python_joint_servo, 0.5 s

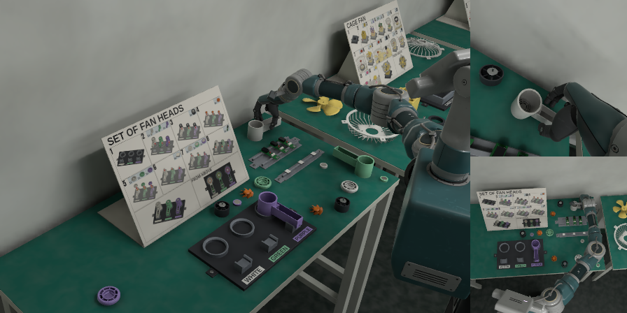R joints 62 67 -67 47 79 -43 8, 589 -638 40, 1 0 -100, 89 -45 1, 41, tips 15 18 124, 24 75 125, 7 75 125, -10 40 66, -21 39 59. Torso joints 658. Base. Camera 164 956 1035, 26 -78 -57, -93 -36 7
arm.servo_j([1.082, 1.162, -1.174, 0.827, 1.385, -0.751, 0.147])
arm.gripper.move(0.041)
arm.move_thumb(0.015, 0.018, 0.124)
arm.move_index(0.024, 0.075, 0.125)
arm.move_middle(0.007, 0.075, 0.125)
arm.move_ring(-0.010, 0.040, 0.066)
arm.move_little(-0.021, 0.039, 0.059)
torso.move(0.658)
base.move(0.000, 0.000, 0.000)

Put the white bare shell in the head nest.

arm.servo_j([1.080, 1.160, -1.175, 0.826, 1.384, -0.749, 0.148])
arm.gripper.move(0.027)
arm.move_thumb(0.015, 0.025, 0.124)
arm.move_index(0.024, 0.065, 0.125)
arm.move_middle(0.007, 0.067, 0.125)
